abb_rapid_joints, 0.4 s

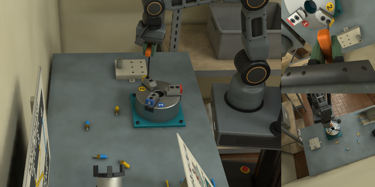R joints -10 5 97 0 79 -70, 452 68 235, 0 0 -100, 98 -18 0, 17. Torso joints 442. Base. Camera 469 1470 1162, 0 -78 -63, -100 -4 5
MoveAbsJ [-9.8,4.6,97.0,-0.2,78.6,-69.5], vmax, fine, tool0;
g_MoveTo 17.4;
Set_torso [442.0];
Set_base [0.0,0.0,0.0];

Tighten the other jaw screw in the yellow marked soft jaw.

MoveAbsJ [-9.8,4.7,97.1,0.0,78.5,-13.2], vmax, fine, tool0;
g_MoveTo 0.2;
Set_base [0.1,0.0,0.0];
